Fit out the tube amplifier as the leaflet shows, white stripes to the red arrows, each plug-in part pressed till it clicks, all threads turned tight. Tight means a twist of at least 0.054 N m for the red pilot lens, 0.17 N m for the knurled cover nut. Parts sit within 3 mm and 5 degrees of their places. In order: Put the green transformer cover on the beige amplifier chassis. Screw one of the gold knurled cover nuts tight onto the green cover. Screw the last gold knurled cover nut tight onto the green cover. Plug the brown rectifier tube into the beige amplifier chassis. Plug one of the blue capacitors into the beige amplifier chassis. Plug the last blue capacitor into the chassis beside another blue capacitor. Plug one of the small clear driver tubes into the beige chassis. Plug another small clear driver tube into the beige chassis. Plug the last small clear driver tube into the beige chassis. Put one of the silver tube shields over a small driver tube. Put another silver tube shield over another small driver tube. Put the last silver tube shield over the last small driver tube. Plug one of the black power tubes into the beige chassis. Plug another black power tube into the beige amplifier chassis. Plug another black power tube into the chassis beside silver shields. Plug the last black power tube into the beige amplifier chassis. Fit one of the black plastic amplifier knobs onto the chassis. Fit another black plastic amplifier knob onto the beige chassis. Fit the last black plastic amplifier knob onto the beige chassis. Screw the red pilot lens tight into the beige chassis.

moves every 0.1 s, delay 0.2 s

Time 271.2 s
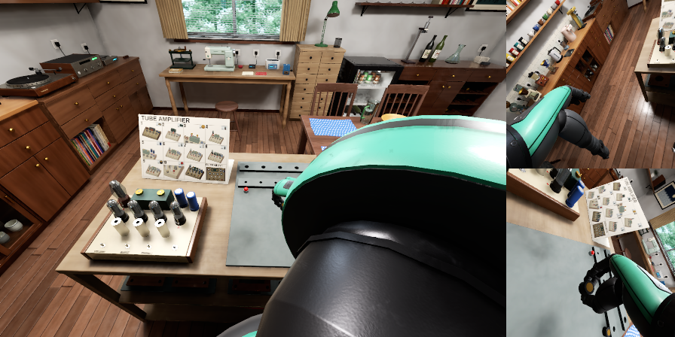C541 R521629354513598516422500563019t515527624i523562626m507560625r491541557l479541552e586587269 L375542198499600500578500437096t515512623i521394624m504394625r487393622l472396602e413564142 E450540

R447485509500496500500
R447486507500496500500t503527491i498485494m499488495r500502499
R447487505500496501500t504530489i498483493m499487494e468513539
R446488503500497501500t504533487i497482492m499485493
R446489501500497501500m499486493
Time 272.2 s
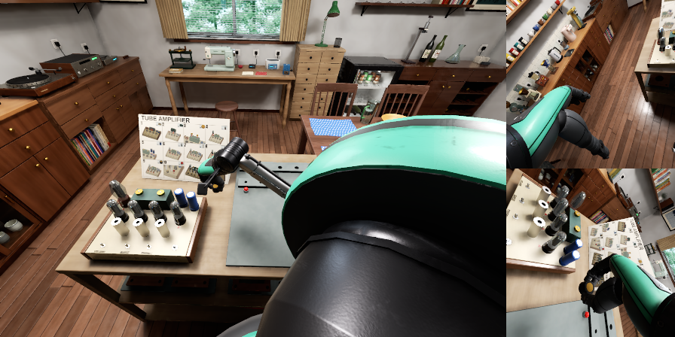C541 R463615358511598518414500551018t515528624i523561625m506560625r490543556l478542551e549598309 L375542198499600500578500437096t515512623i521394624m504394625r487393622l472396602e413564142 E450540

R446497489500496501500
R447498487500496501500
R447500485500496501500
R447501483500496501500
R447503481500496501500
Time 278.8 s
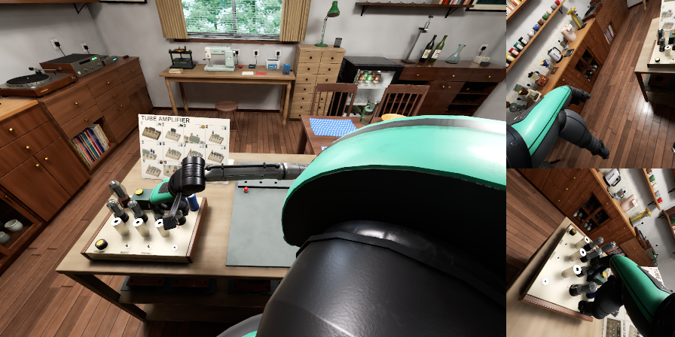C541 R447619337501598521401497515054t514512624i523581625m506581625r490540566l479539560e559568334 L375542198499600500578500437096t515512623i521394624m504394625r487393622l472396602e413564142 E450540

R552504516502497499500
R552505516501497499500
R551506517501497499500
R550507518501497499500e509442490
R550508519501497499500e508457487
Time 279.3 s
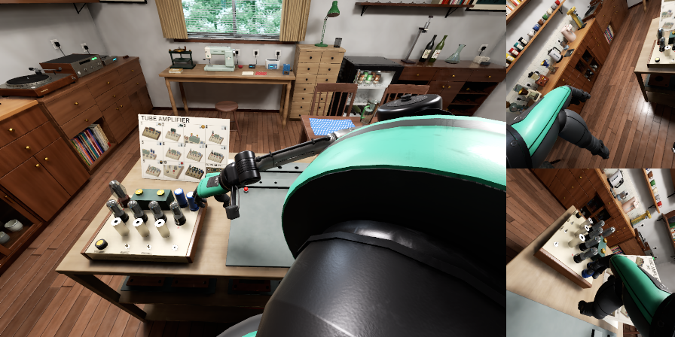C541 R476621346500597524400498510054t514512624i523581625m506581625r490540566l479539560e576532333 L375542198499600500578500437096t515512623i521394624m504394625r487393622l472396602e413564142 E450540

R551508520501497499500e510469485
R552509520501497499500
R551509520501497499500
R550510520501497499500
R549511521502497499500
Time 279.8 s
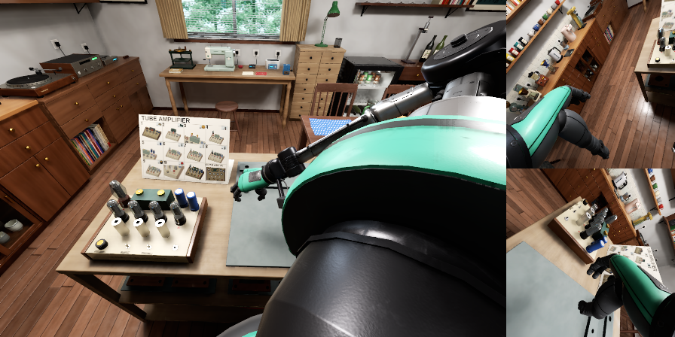C541 R503626357499596527400498504054t514512624i523581625m506581625r490540566l479539560e582516325 L375542198499600500578500437096t515512623i521394624m504394625r487393622l472396602e413565142 E450540

R549512522502497500500
R549512523501497500500
R548512524501497499500
R547513525502498499500
R546514525502498499500
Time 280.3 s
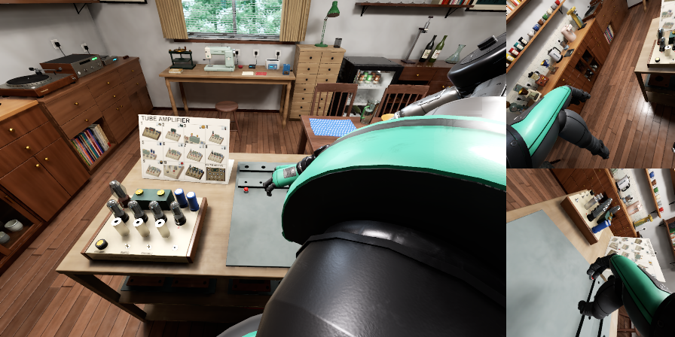C541 R530632370498596529400498498054t514512624i523581625m506581625r490540566l479539560e586518321 L375542198499600500578500437096t515512623i521394624m504394625r487393622l472396602e413565143 E450540

R545515525502497499500
R545516525502497500500
R544517526501497500500
R542518526501498499500
R537519524502498499500
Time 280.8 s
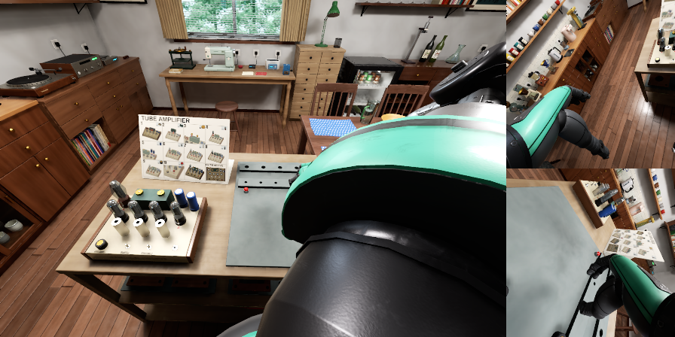C541 R555640383496595532400499492054t514512624i523581625m506581625r490540566l479539560e584528326 L375542198499600500578500437096t515512623i521394624m504394625r487393622l472396602e413565143 E450540

R531519520502498499500
R521517514
R512515509501500499500
R506509505
hold
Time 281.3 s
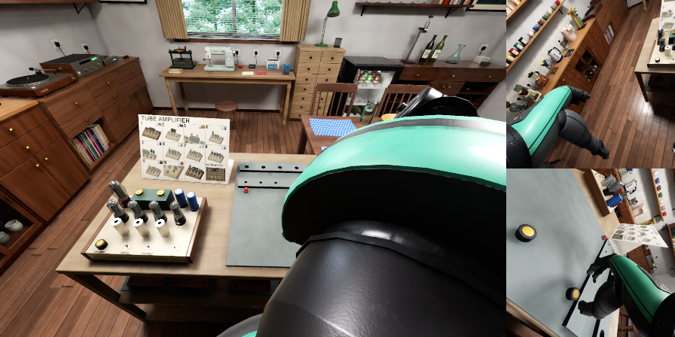C541 R571650394495594533401499488054t514512624i523581625m506581625r490540566l479539560e577544331 L375542198499600500578500437096t515512623i521394624m504394625r487393622l472396602e413565142 E450540

hold
hold
hold
hold
R500505501t501506501i500495500m500495500
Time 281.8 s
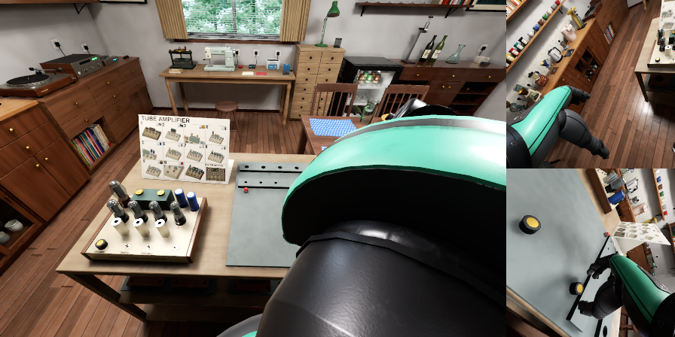C541 R572651395496594534401500488054t514512624i523581625m506581625r490540566l479539560e577545332 L375542198499600500578500437096t515512623i521394624m504394625r487393622l472396602e413564142 E450540

R501511501
R501515500i500495500m500495500
R500515500t500504500i500495500m500495500
R500512500t500504500i500495500m500495500
R500507500t500505500i500495500m500495500
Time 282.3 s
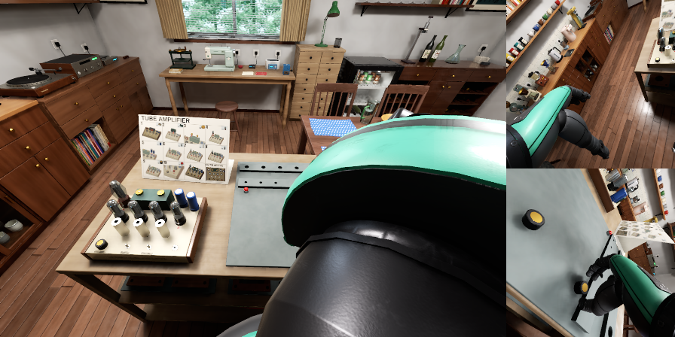C541 R572657395496594534401500489042t515518625i523575625m506575625r490540566l479539560e574552332 L375542198499600500578500437096t515512623i521394624m504394625r487393622l472396602e413564142 E450540

R500503500t500505500i500495500m500495500
Rt500505500i500495500m500495500
Rt500505500i500495500m500495500
Rt500506500i500495500m500495500
Rt500506500i500495500m500495500
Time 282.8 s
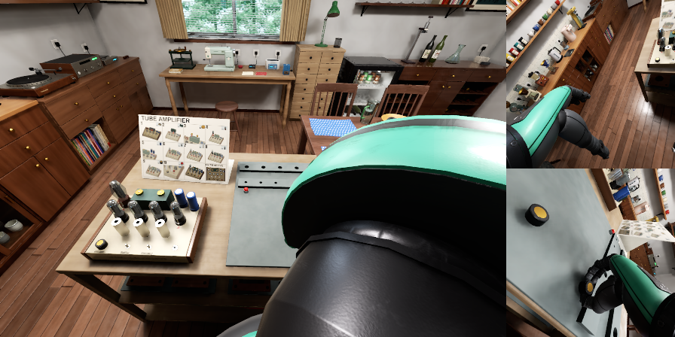C541 R572659395496594534401500489027t515525625i523567625m506567625r490540566l479539560e573555332 L375542198499600500578500437096t515512623i521394624m504394625r487393622l472396602e413564142 E450540

Rt500501500i500495500m500495500
Rt500508498i500497499m500497499l500500499
R500499500t502521493i499491497m500492496r500500498l500500498
R500493499t503534487i498487495m500487493r500500497l501500497
R498486498t504534485i497484494m499485492r500500497
R492480493i497482493m499484493r500500497l501500497
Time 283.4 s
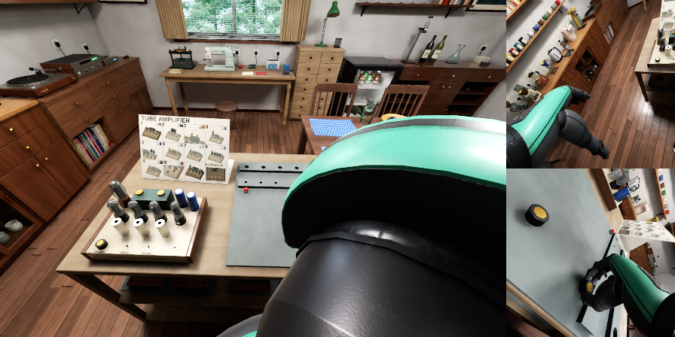C541 R572659395496594534401500489019t515529624i524564625m506563625r490540565l479539559e574553332 L375542198499600500578500437096t515512623i521394624m504394625r487393622l472396602e413564142 E450540

R484476487500499500500t504532486i497481493r500500497
R473473479r500500497l500500498
R465473474m500485493r500500497l500500498
R460476471500499501500e517466482
R457479471499498501500r500501497l500501498
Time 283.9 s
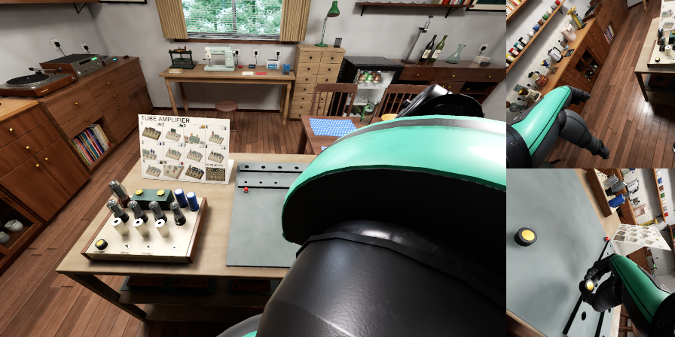C541 R563647388497594534401501488018t515531624i524564625m506562625r490540560l479539555e582532328 L375542198499600500578500437096t515512623i521394624m504394625r487393622l472396602e413564142 E450540

R455482471
R455484471
R454485472500499500500r499501499l500501499
R453485473500498500500
R453486474
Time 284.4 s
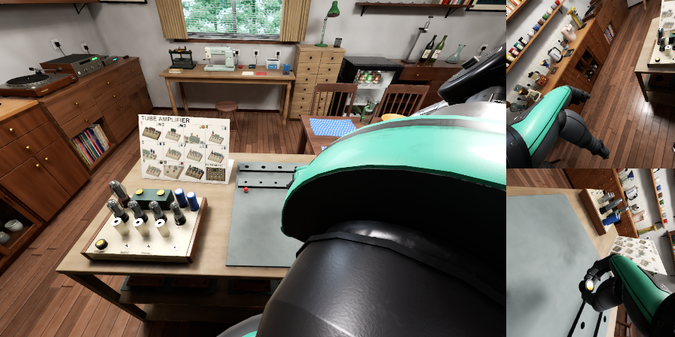C541 R540636372496594534401501486018t515531624i524564625m506562625r491541557l479540552e587520321 L375542198499600500578500437096t515512623i521394624m504394625r487393622l472396602e413564142 E450540

R452488474499499501500r500501499l500501499
R452489475
R451490476499499501500
R451490476
R450491477500499500500
